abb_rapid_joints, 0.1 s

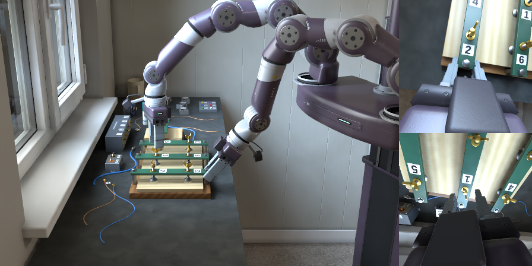R joints 21 50 31 55 1 44 158, 526 -368 112, 1 1 -100, 1 100 1, 43. L joints -55 60 20 85 46 -27 -16, 420 -194 55, 57 -24 -79, -38 -92 0, 34. Torso joints 841. Base. Camera 981 1051 687, -37 -86 -34, -92 39 0
T_ROB_R: MoveAbsJ [21.3,50.1,30.7,55.4,1.3,43.6,158.4], vmax, fine, tool0;
T_ROB_R: g_MoveTo 42.7;
T_ROB_L: MoveAbsJ [-54.8,60.4,20.0,85.3,46.1,-27.0,-16.5], vmax, fine, tool0;
T_ROB_L: g_MoveTo 33.9;
Set_torso [841.1];
Set_base [0.0,0.0,0.0];

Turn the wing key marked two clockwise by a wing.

T_ROB_R: MoveAbsJ [20.3,47.9,31.7,57.3,0.7,42.5,141.8], vmax, fine, tool0;
T_ROB_L: MoveAbsJ [-54.8,60.4,20.0,85.3,46.1,-26.9,-16.5], vmax, fine, tool0;
T_ROB_L: g_MoveTo 0.0;
